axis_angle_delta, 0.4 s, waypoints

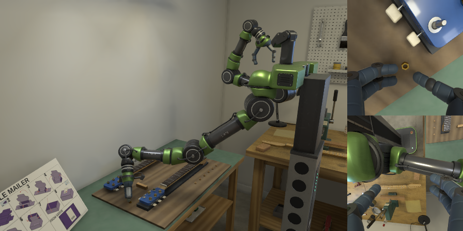R 222 -272 1548, -17 4 -98, 99 0 -17, 90, tips 0 -54 146, 12 53 147, -12 53 147. L 588 567 889, -5 5 -100, -71 70 7, 24, tips 0 21 129, 12 -20 130, -12 -20 131. Base. Camera -280 1441 1672, 54 -79 -27, -82 -57 1

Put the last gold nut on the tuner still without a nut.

right rotation: 1.00 0.06 0.02 0.1; gripper: 9.0; thumb: 0.0 0.0 0.0; index: 0.0 0.0 0.0; middle: 0.0 0.0 0.0
left position: 0.1 0.1 -2.0; rotation: 0.95 -0.10 -0.29 0.1; gripper: 2.4; thumb: 0.0 0.0 0.0; index: 0.0 0.0 0.0; middle: 0.0 0.0 0.0
base: 0.0 0.0 0.0
